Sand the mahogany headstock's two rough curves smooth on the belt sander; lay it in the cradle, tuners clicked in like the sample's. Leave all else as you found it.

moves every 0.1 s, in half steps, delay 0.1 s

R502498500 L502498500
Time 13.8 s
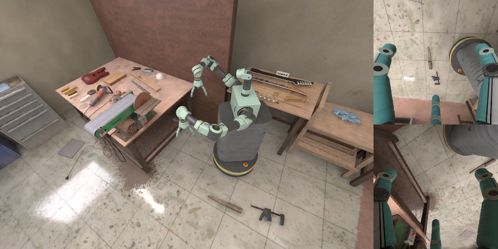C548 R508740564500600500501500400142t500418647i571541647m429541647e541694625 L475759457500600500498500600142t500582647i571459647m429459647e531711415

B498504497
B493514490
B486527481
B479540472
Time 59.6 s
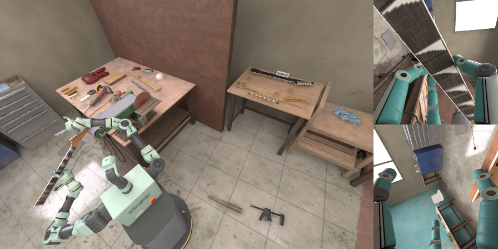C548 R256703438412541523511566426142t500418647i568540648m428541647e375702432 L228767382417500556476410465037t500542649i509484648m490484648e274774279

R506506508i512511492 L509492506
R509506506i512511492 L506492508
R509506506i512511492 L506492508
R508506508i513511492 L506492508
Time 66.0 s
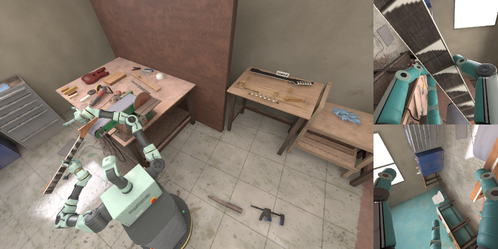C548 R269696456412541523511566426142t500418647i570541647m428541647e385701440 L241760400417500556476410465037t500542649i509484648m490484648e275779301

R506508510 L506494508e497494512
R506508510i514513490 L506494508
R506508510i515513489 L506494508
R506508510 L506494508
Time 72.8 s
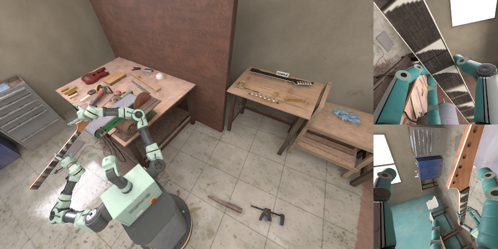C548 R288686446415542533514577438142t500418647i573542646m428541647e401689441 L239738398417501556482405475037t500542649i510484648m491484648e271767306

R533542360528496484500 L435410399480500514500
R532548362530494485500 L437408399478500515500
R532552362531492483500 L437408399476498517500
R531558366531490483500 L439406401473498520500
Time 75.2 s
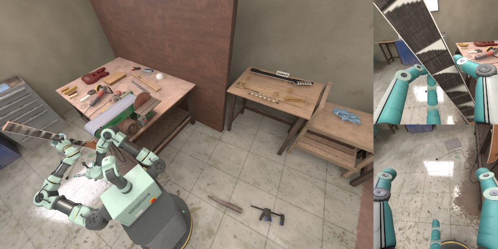C548 R287765380422555530561555558142t500418647i572541646m428541647e365685402 L250706416416501555550461577037t500542649i509484648m490485648e271727321

R458432618526512512500 L578438605459500527500
R464422609523514516500 L572432595461502528500
R471426588517514514500 L560434576468502523500
R480440567514512511500 L544444556475502519500
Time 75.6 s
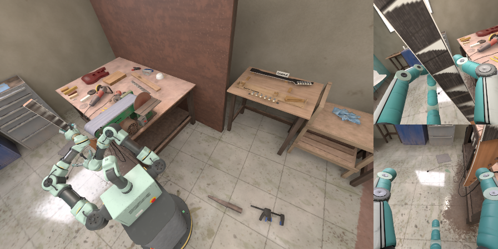C548 R280756399421545541561549562142t500418647i572541646m428541647e369683405 L262697433416501555554487583037t500542649i509484648m490485648e281716339

R488460540508508508500 L528462531485500511500
R495478519 L513478513
hold
hold
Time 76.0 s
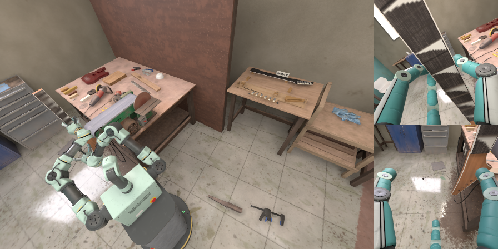C548 R278750406421540547561549562142t500418647i572541646m428541647e371681406 L266691439416501555555498584037t500543649i509484648m490485648e288710345

hold
hold
hold
hold
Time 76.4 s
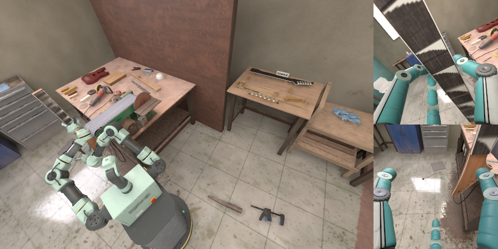C548 R277749406421540547561549562142t500418647i572541646m428541647e371681406 L266691439416501555555498584037t500543649i509485648m490485648e288709345

R505498497 L506496499
hold
hold
hold
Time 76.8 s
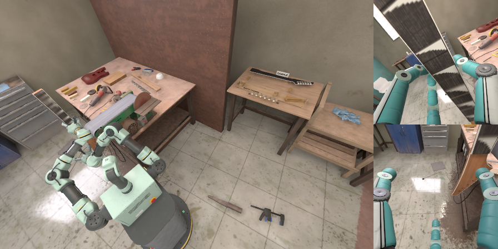C548 R278750406421540547561549562142t500418647i572541646m428541647e371681406 L266691439416501555555498584037t500543649i509485648m490485648e288709345

hold
hold
hold
hold
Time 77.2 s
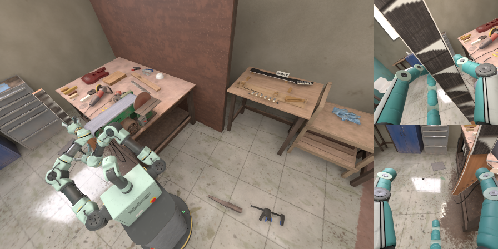C548 R278750406421540547561549562142t500418647i572541646m428541647e371681406 L266691439416501555555498584037t500543649i509485648m490485648e288709345

hold
hold
hold
hold
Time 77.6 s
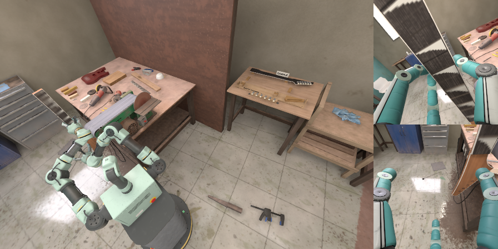C548 R278750406421540547561549562142t500418647i572541646m428541647e371681406 L266691439416501555555498584037t500543649i509485648m490485648e288709345

hold
hold
hold
hold
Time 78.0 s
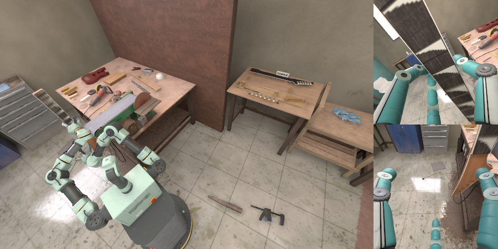C548 R278750406421540547561549562142t500418647i572541646m428541647e371681406 L266691439416501555555498584037t500543649i509485648m490485648e288709345

hold
hold
hold
hold
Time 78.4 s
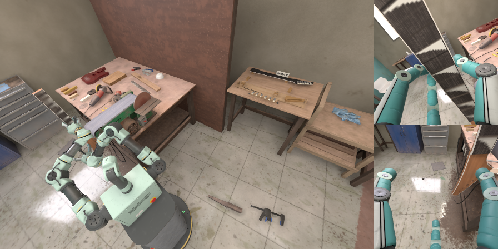C548 R278750406421540547561549562142t500418647i572541646m428541647e371681406 L266691439416501555555498584037t500543649i509485648m490485648e288709345

hold
hold
hold
hold
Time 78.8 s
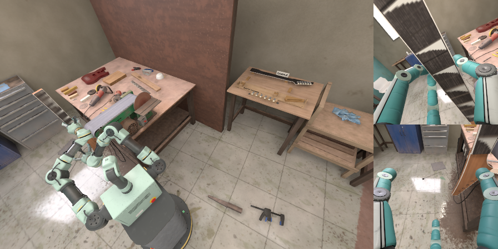C548 R278750406421540547561549562142t500418647i572541646m428541647e371681406 L266691439416501555555498584037t500543649i509485648m490485648e288709345

hold
hold
hold
hold
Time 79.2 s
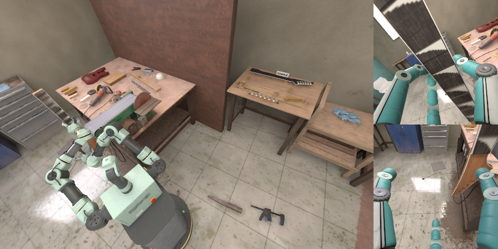C548 R278750406421540547561549562142t500418647i572541646m428541647e371681406 L266691439416501555555498584037t500543649i509485648m490485648e288709345

hold
hold
hold
hold
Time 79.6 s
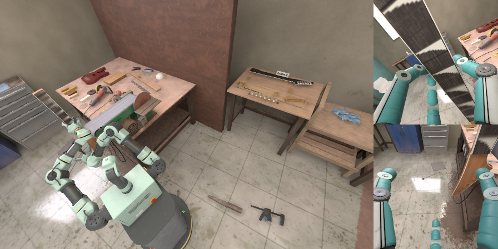C548 R278750406421540547561549562142t500418647i572541646m428541647e371681406 L266691439416501555555498584037t500543649i509485648m490485648e288709345

hold
hold
hold
hold
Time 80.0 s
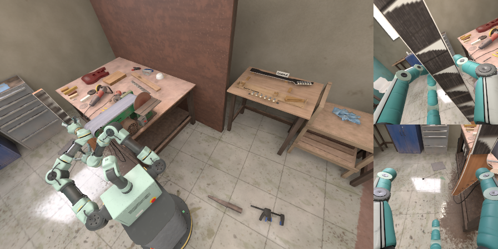C548 R278750406421540547561549562142t500418647i572541646m428541647e371681406 L266691439416501555555498584037t500543649i509485648m490485648e288709345

hold
hold
hold
hold
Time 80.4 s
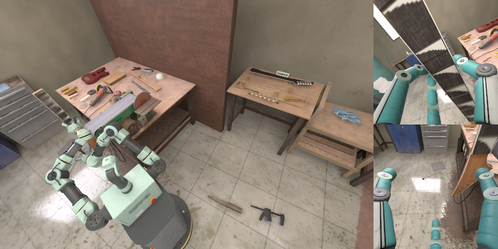C548 R278750406421540547561549562142t500418647i572541646m428541647e371681406 L266691439416501555555498584037t500543649i509485648m490485648e288709345

hold
hold
hold
hold
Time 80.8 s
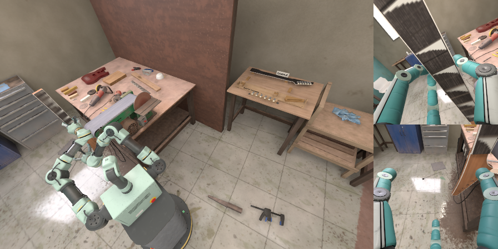C548 R278750406421540547561549562142t500418647i572541646m428541647e371681406 L266691439416501555555498584037t500543649i509485648m490485648e288709345

hold
hold
hold
hold
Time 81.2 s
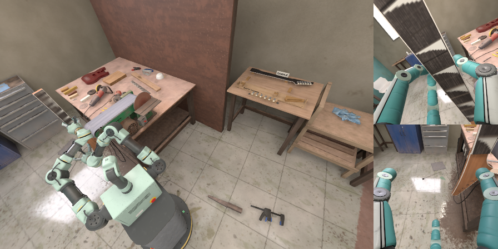C548 R278750406421540547561549562142t500418647i572541646m428541647e371681406 L266691439416501555555498584037t500543649i509485648m490485648e288709345

hold
hold
hold
hold
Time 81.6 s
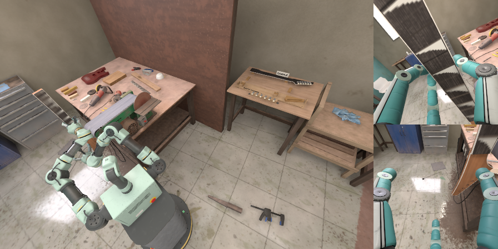C548 R278750406421540547561549562142t500418647i572541646m428541647e371681406 L266691439416501555555498584037t500543649i509485648m490485648e288709345

hold
hold
hold
hold
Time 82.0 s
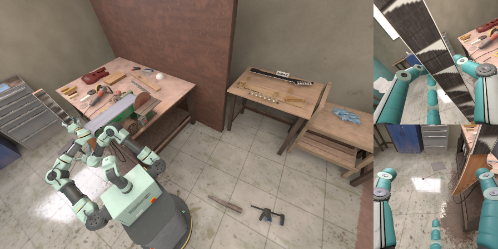C548 R278750406421540547561549562142t500418647i572541646m428541647e371681406 L266691439416501555555498584037t500543649i509485648m490485648e288709345

hold
hold
hold
hold
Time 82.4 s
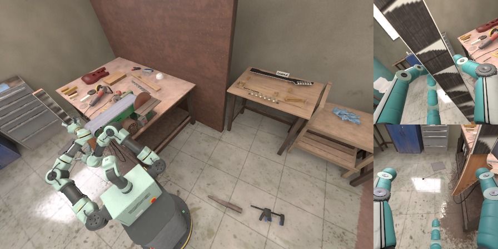C548 R278750406421540547561549562142t500418647i572541646m428541647e371681406 L266691439416501555555498584037t500543649i509485648m490485648e288709345

hold
hold
hold
hold
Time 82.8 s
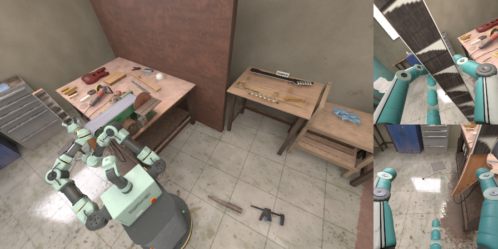C548 R278750406421540547561549562142t500418647i572541646m428541647e371681406 L266691439416501555555498584037t500543649i509485648m490485648e288709345

hold
hold
hold
hold
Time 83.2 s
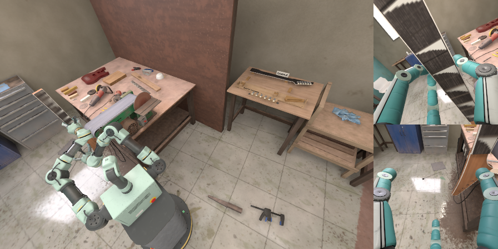C548 R278750406421540547561549562142t500418647i572541646m428541647e371681406 L266691439416501555555498584037t500543649i509485648m490485648e288709345

hold
hold
hold
hold
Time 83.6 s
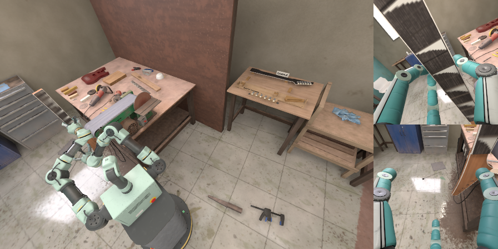C548 R278750406421540547561549562142t500418647i572541646m428541647e371681406 L266691439416501555555498584037t500543649i509485648m490485648e288709345

hold
hold
hold
hold
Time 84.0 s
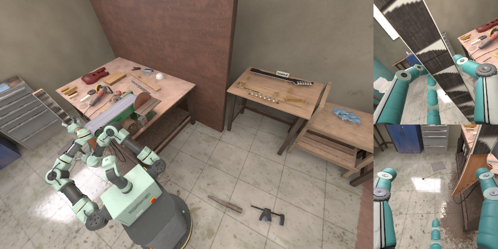C548 R278750406421540547561549562142t500418647i572541646m428541647e371681406 L266691439416501555555498584037t500543649i509485648m490485648e288709345

hold
hold
hold
hold
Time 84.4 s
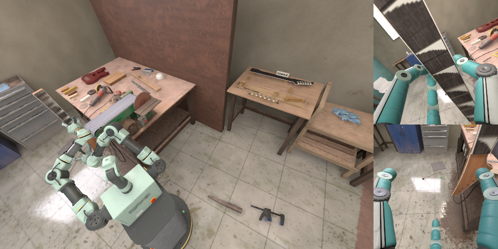C548 R278750406421540547561549562142t500418647i572541646m428541647e371681406 L266691439416501555555498584037t500543649i509485648m490485648e288709345

hold
hold
hold
hold
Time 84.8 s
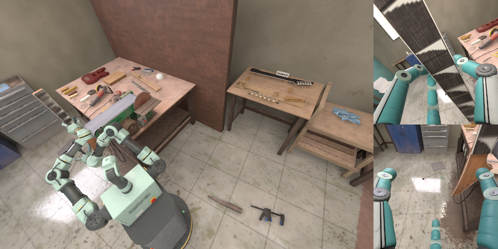C548 R278750406421540547561549562142t500418647i572541646m428541647e371681406 L266691439416501555555498584037t500543649i509485648m490485648e288709345

hold
hold
R492502508494498501500 L507492504
R479508518486496499500 L510490509
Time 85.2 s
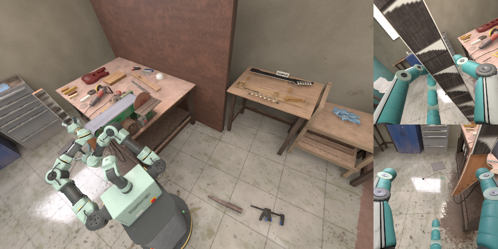C548 R278750406421540547561549562142t500418647i572541646m428541647e371681406 L266691439416501555555498584037t500543649i509485648m490485648e288709345

R460516530474490498500e501546568 L513486513501500502500
R448520539466488498500e504560581 L515486516
R438526545460484497500e502572587 L515486514
R438526547457484498500e500578580 L514488511
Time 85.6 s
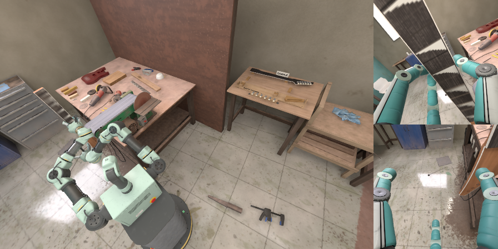C548 R271753410420547537559556557142t500418647i572541646m428541647e371686414 L268690442416500555555498584037t500543649i509485648m490485648e290709347

R446524547462484497500 L513488507
R458520546467488499500 L509490504
R482512543480490499500 L510492502
R503506540 L508492502
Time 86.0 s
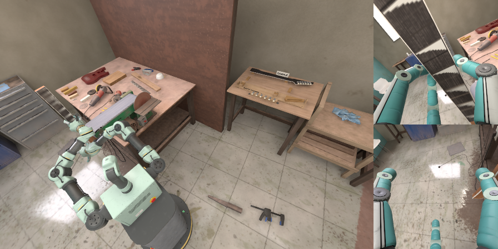C548 R262757417419555520557566549142t500418647i572541646m428541647e372696425 L269689443416500555555499584037t500543649i509485648m490485648e292708349

R515500532496498501500
R515498522
R513498513
R510498511i500501500 L502496499
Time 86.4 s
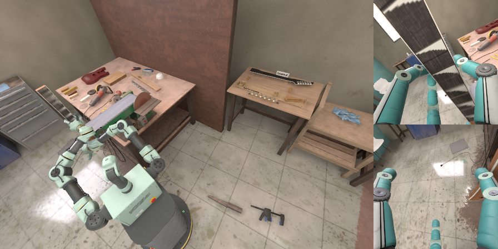C548 R263758422418555517555568548142t500418647i570539647m428541647e374699430 L270689444416500555555499584037t500543649i509485648m490485648e292708349

R510500509
Ri502504499
hold
Ri504506497
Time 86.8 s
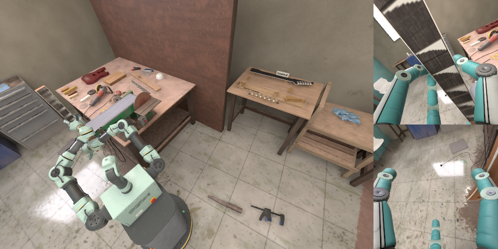C548 R264758423418555517555568548142t500418647i568537649m428541647e375699431 L269689444416500554554499584037t500543649i509485648m490485648e293708350

Ri505507497
Ri506508496
R505496503i507509496
R505496503 L506494499
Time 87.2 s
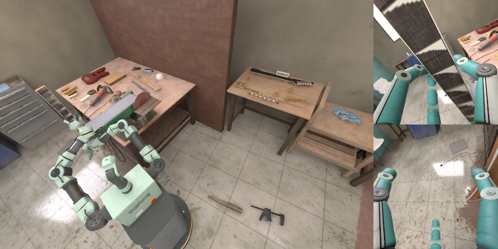C548 R264758423418555517555568548142t500418647i568538648m428541647e376699431 L269689444416500554554499584037t500543649i509484648m490485648e293708350

Ri508509495
Ri508509495
Ri508509494 L506494501
R505496505i509510494
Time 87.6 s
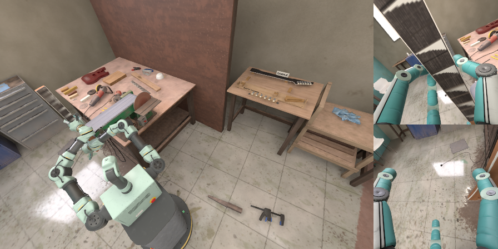C548 R263758423418555516555568548142t500418647i569539648m428541647e376699431 L269689443416500554554498584037t500542649i509484648m490485648e293708350

L504494501
Ri509511494
Ri509511494
Ri509511494
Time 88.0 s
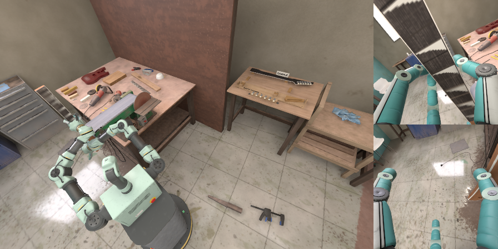C548 R263758423418555516555568549142t500418647i569540647m428541647e375699431 L269688443416500554554498584037t500542649i509484648m490485648e293708350

Ri510510493 L506494501
Ri510510493
hold
Ri511511493
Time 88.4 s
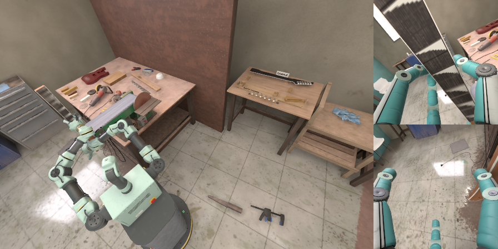C548 R263758422418555516555568549142t500418647i569540647m428541647e375699431 L269688444416500555554498584037t500542649i509484648m490485648e293707350

hold
hold
hold
Ri511511492
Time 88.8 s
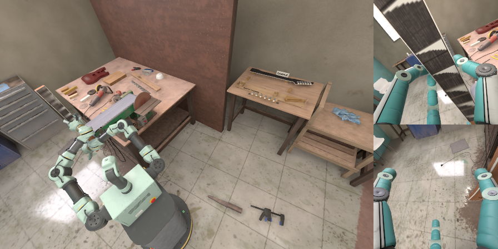C548 R263758422418555516555568549142t500418647i570540647m428541647e375699431 L269688444416500555555499584037t500543649i509484648m490485648e293707350

hold
hold
hold
hold
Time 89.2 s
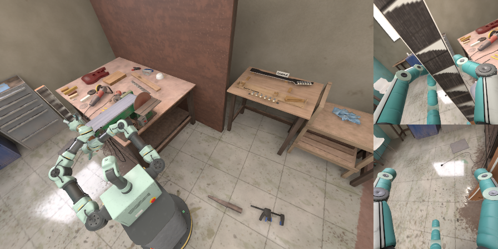C548 R263758422418555516555568549142t500418647i570540647m428541647e375699431 L269688444416500555555499584037t500543649i509484648m490485648e293707350

Ri512512492
hold
hold
hold
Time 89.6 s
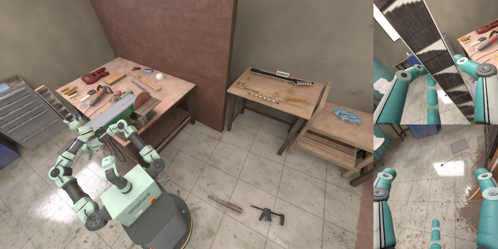C548 R263758422418555516555568549142t500418647i570541647m428541647e375699431 L269688444416500555554499584037t500543649i509484648m490485648e293707350

hold
hold
hold
Ri512512492
